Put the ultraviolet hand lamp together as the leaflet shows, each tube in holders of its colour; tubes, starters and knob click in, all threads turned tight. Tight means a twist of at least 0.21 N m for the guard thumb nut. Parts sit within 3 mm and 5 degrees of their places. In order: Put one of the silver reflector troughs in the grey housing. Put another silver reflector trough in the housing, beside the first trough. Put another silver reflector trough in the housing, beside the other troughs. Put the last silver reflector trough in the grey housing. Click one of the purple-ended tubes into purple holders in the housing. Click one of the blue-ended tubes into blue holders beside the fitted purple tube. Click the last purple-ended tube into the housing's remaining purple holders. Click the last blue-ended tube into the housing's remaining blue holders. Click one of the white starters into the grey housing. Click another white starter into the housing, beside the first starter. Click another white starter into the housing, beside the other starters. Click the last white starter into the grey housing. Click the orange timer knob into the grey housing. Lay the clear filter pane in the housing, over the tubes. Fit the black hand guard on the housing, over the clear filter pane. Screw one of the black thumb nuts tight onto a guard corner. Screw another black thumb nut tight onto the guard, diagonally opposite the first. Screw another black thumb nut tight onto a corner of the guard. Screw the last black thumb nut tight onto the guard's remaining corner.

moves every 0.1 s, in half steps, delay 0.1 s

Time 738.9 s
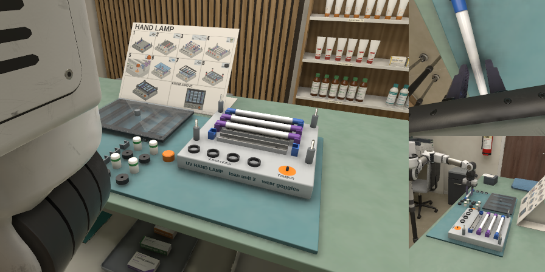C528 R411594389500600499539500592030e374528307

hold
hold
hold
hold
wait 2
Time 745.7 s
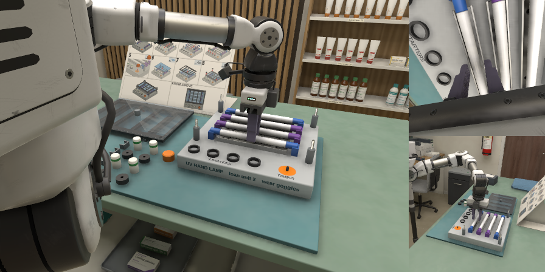C528 R527580393500600499539500592027e439513372

R469438504501512502500
R444448506500522500503
R423470509500532500500
R409490511498538501505
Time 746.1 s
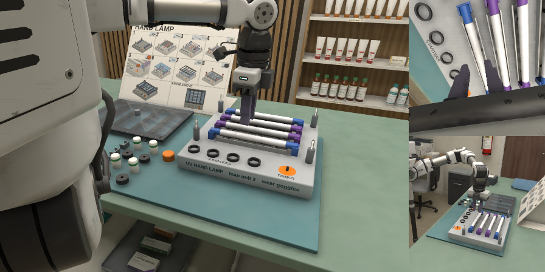C528 R521569394500600500546500589027e434509369

R406498511498538501500
R406500511500538500500
R406500511500538500500
R404500509500540500503
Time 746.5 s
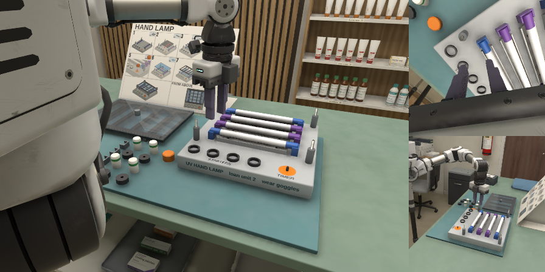C528 R502567396501600500568500573032e418511362

R406500511498538501500
R406500511498538501500
R406500511500538500500
R413510510500536500500
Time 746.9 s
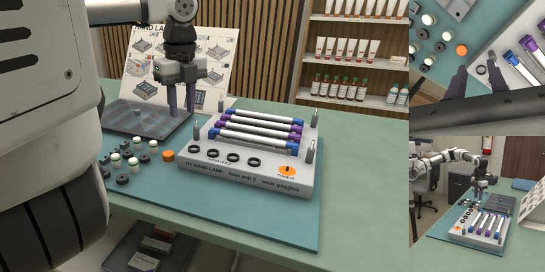C528 R483567398500600499586500552035e404515353

R426528509501530502500
R447546506500522503503
R471560504498512501500
R490562501
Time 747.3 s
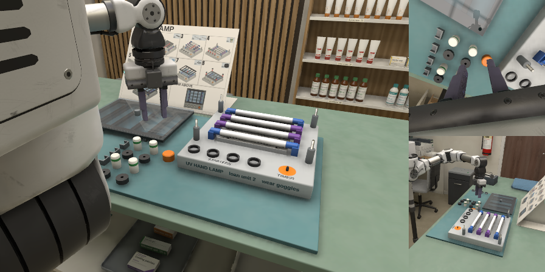C528 R467572400500600500595500532035e395520346

R497558500
R500540500
hold
R500504500
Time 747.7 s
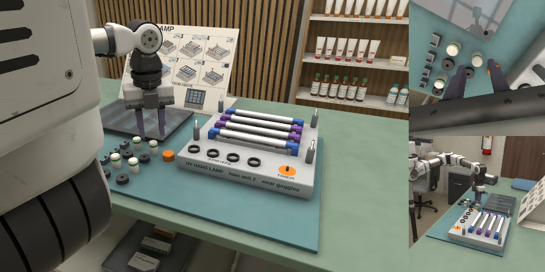C528 R466584400500600499595500530038e394526346

hold
R500500500
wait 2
R500514500
R500528500502502499500
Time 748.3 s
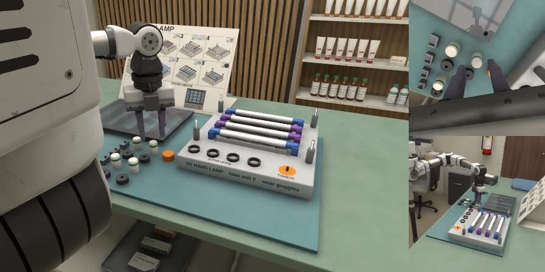C528 R466584400500600499595500530038e394526346

R500536500
R498534501
R500520500
R500508500
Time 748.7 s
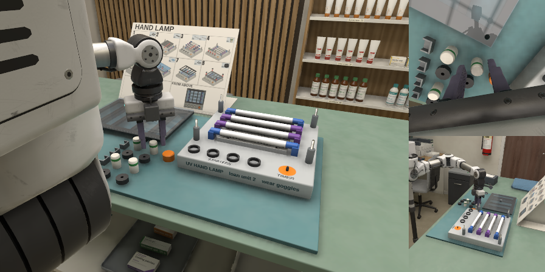C528 R466591400501600500596499529038e393529346

hold
R500500500500500500462
hold
hold
hold
